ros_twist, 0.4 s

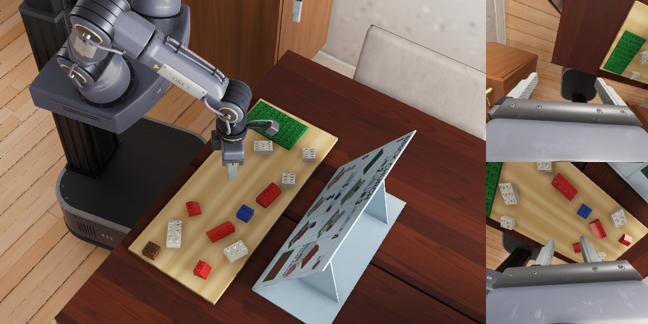R 474 -296 152, 0 0 -100, 42 -91 -1, 47. L 478 204 246, 0 0 -100, 0 -100 0, 110. Base. Camera 797 -1137 1391, -20 56 -81, 93 36 3

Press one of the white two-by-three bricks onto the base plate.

right_twist: {linear: {x: 0.101, y: -0.194, z: -0.109}, angular: {x: 0.01, y: 0.01, z: 0.69}}
right_gripper: {position: 0.047}
left_twist: {linear: {x: 0.000, y: 0.000, z: 0.000}, angular: {x: 0.00, y: 0.00, z: 0.00}}
left_gripper: {position: 0.110}
cmd_vel: {linear: {x: 0.000, y: 0.000}, angular: {z: 0.000}}
